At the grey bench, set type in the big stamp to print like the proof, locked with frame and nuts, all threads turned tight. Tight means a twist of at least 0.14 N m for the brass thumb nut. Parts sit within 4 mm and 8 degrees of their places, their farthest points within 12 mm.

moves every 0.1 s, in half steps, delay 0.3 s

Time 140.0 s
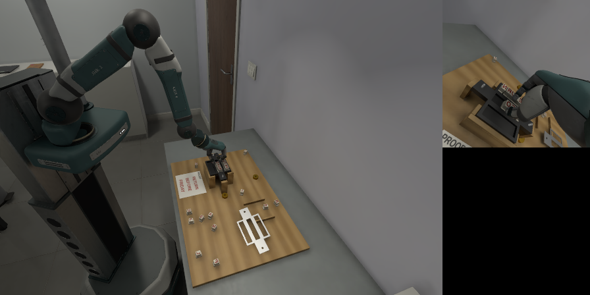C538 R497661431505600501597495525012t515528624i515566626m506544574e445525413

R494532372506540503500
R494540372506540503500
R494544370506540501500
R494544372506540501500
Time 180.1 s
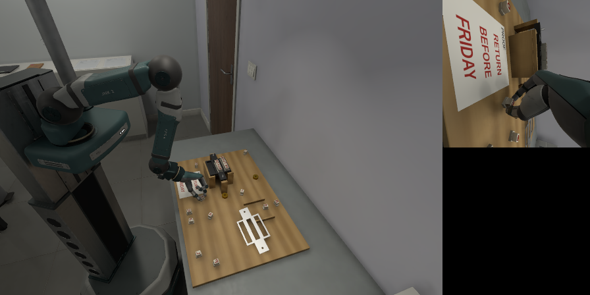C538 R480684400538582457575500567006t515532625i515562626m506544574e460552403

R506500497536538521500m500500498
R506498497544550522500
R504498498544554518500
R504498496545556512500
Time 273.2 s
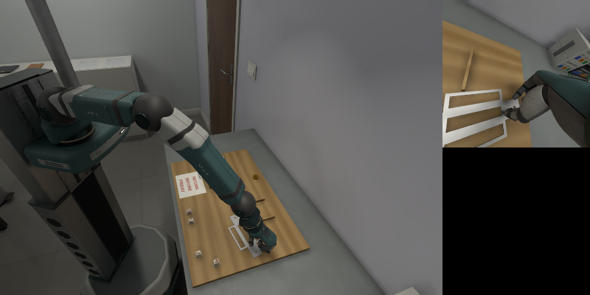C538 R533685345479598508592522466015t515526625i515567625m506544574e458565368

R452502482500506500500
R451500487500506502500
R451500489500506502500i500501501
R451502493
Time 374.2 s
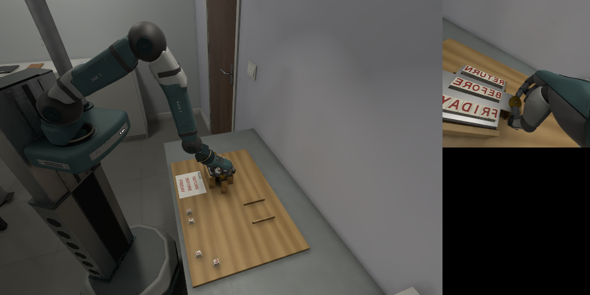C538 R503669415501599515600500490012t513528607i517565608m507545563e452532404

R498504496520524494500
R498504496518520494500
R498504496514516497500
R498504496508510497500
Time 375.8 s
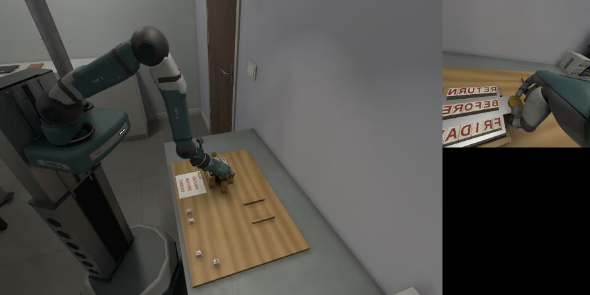C538 R504669415514593534594499465011t513529606i517565609m507545563e453535403

Rt502495500m500498507
Rt504498500i500503499m500499509
hold
Ri500499500m500501504
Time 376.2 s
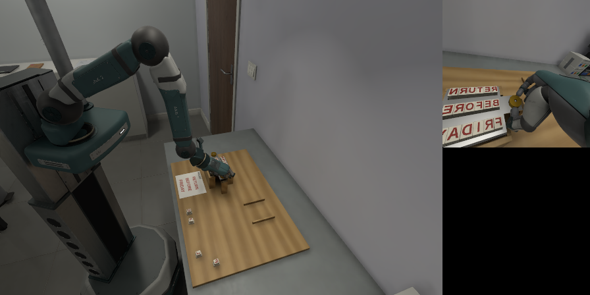C538 R503669416514593534593499464020t512523607i517571608m507544565e453535403

Rm500500503
Ri500499500
hold
hold
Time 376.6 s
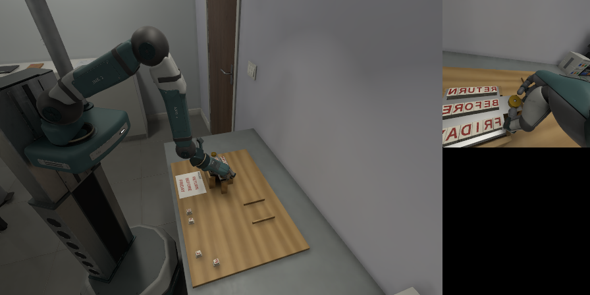C538 R503669415514593534593499464022t516522607i517573608m507544573e453535403

R502500500486486505500
R502502500471466511500
R502500502461452510500
R504498504458446506500
R503498506462448502500
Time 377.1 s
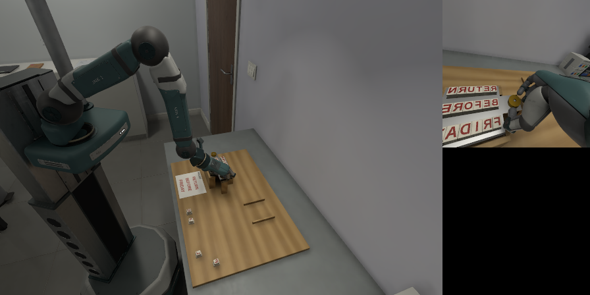C538 R504669415509595529596500471021t516522607i517572608m507543574e452534403

R503500506466452499500
R500500504472458497500
R500500504476466496500t501503500i501496500
R500500502485478495500t501512500i501488500
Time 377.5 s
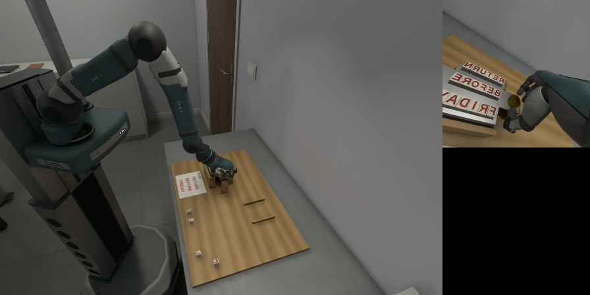C538 R504669415500600502600500509021t516522607i517572608m507543574e451532405

Ri501488500
Ri501489500
Rt500498498i500498498
Rt501506495i502490493m500500498
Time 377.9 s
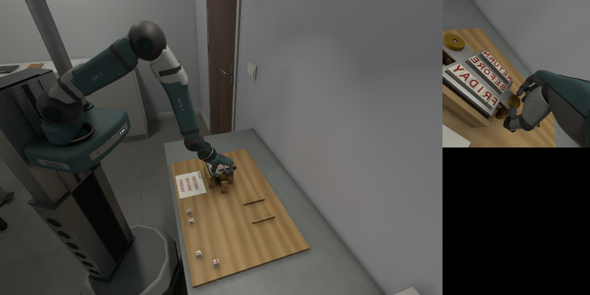C538 R504669415504599488596500529016t517525607i517568608m507543574e451532406

Rt502515491i504483488m500500497
Rt502519491i504481488m500500497
Rt502520491i504479488m500500497
R498500500506510503500t502521489i503478487m500500497
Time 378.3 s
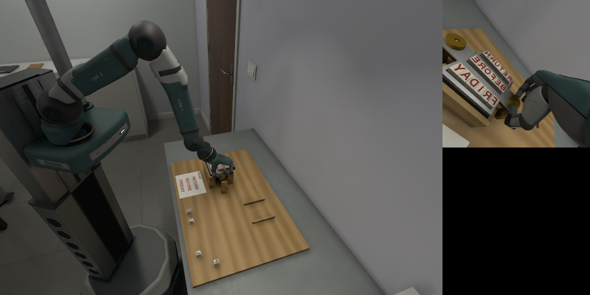C538 R504669415504599488596500530012t517527606i518564608m507543573e451532406

R500500500515522505500i504478487m500500497
R500500498520530504500m500500497
R500500496522532502500
R500502496520530502500m500500497
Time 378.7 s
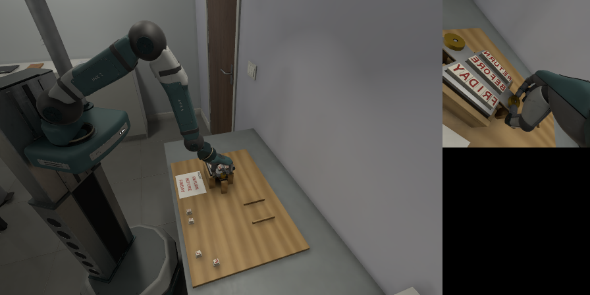C538 R504669415503599489596500527011t517528607i518564608m507543570e451532406

R499502494520530502500
R499502494518526500500t509521488i505477486m500500497
R499502494514522501500
R499502494510514501500
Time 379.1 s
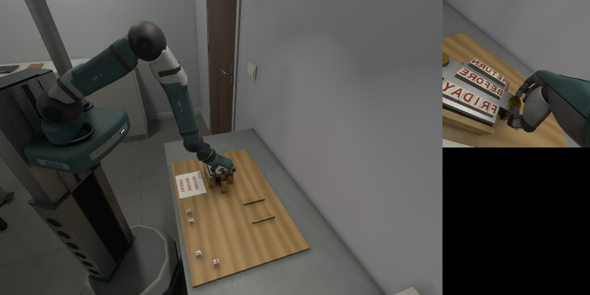C538 R504669415500600505600500505011t511528608i517564609m507543566e451532405

R500502496504508500500m500501499
R500502496
hold
R500500500500500500500
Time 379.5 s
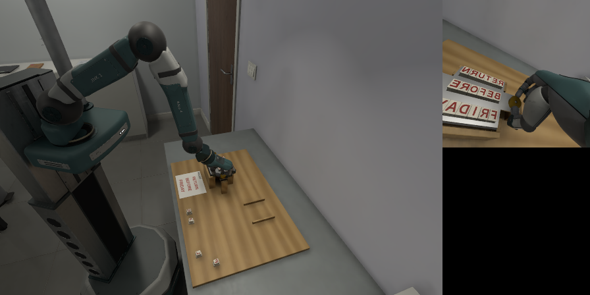C538 R504669415501599514600500493011t513528607i518564609m507543564e452532404

hold
R500500500
Rt509522488m500501499
Rt509521489i505478486
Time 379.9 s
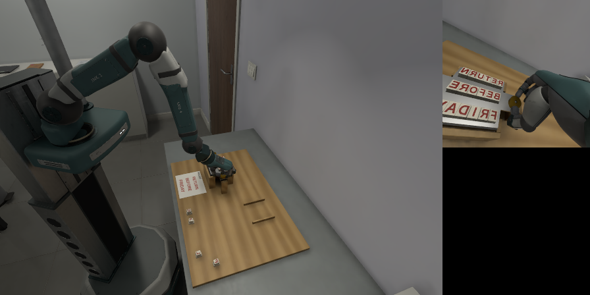C538 R504669415501599514600500493012t513528607i518564609m507544563e452532404

Rt505511496i502488495
Rt500499500i500500501m500499501
Rt500497500i500502500m500499501
Rt500495500i500505500
Rt501491501i499509499m500499503
Rt503495499i499508498m500500506
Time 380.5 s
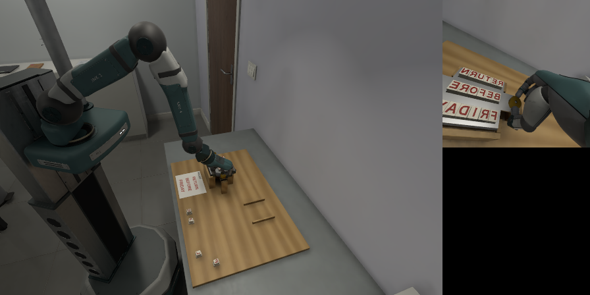C538 R504669416501599514600500493013t512527607i517565610m507544563e452532405

Rt503498499i499504499m500500506
R500500498t503501499i500500499m500500506
Rm499500505
R500500500t501501500
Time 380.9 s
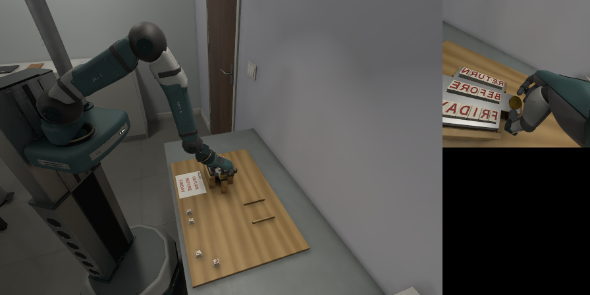C538 R504669416501599514600500492024t514520607i516574608m507544568e452532404

Rt501501500m500500503
hold
hold
R500488498
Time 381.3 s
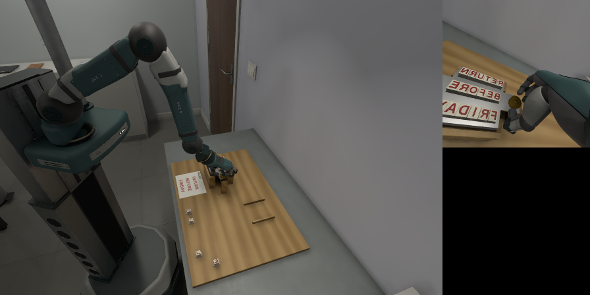C538 R504669416501599514600500492022t516521607i517573608m506544574e452532404

R500472496500502500500t500499500i500501500
R493450485498502500500t499490506i499512509
R481428468494500501500t499485514i498522518
R467420451492500501500t500479516i499518515
R460428437490500501500t500485511i500509507
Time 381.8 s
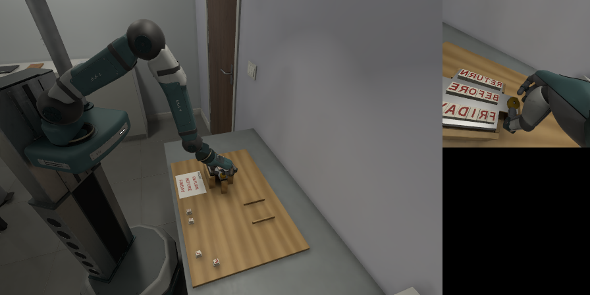C538 R504665415501599514600500492023t516521607i517573608m507544574e449527403

R458442434488500503500i501503501
R460452435488500503500t500498501
R467462445490500501500t500498500
R474472456492500501500t499499500
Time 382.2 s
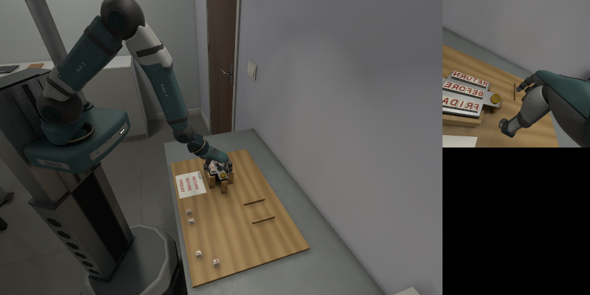C538 R497650404501600508600500492054t516500624i515594625m507544574e437513397

R481480468t499499500
R488486475496502500500
R493492485
hold
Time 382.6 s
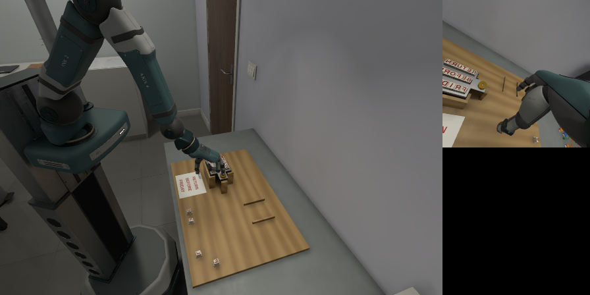C538 R490643394501600502600500492057t516498624i515596625m507544574e430508394

hold
hold
R500500498
hold
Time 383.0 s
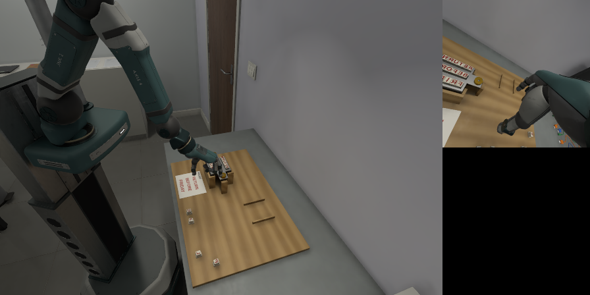C538 R489641391500600500600500491057t515498624i515596625m507544574e428506392

R500500498
hold
hold
hold
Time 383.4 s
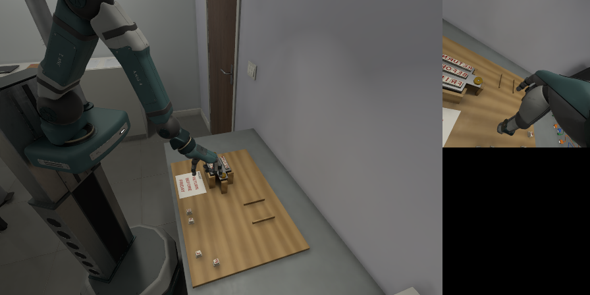C538 R489641391500600500600500491057t515498624i515596625m507544574e428506392

hold
hold
hold
hold
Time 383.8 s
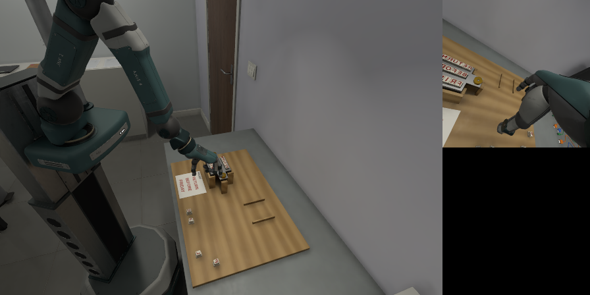C538 R489641391500600500600500491057t515498624i515596625m507544574e428506392

done
